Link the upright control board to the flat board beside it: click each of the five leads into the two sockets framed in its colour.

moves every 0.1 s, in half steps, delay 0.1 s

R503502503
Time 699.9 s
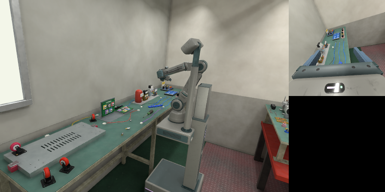C516 R556577686530529591590522463110e616533599

B495500500
B482500500
B467500500
B460500500
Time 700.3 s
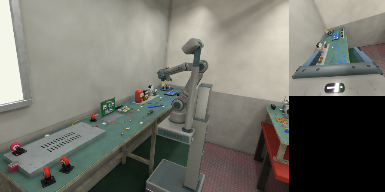C516 R561577684530530591590521463110e622533595

B464500501
B479500501
hold
hold
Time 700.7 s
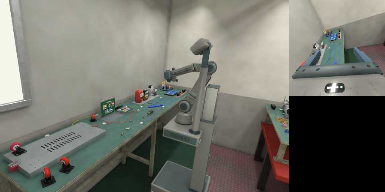C516 R570575674529528591590523464110e631534590

hold
hold
hold
hold
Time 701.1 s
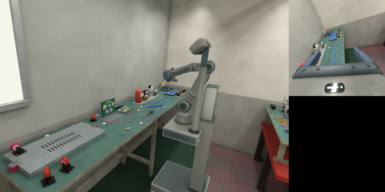C516 R569577680530530591590521463110e631534590

hold
hold
hold
hold
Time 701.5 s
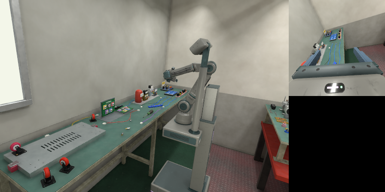C516 R570576675530528591590522464110e631534590

R497510519497498500460
R489510503497492500460
R469510480496482502460
R449514470494472503460
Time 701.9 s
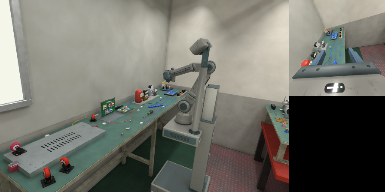C516 R566578676524531592592521468070e631534591

R423520462493458502463e518502525
R402526459492448500500e519500536
R392528455487442499500
R388524444489438498500
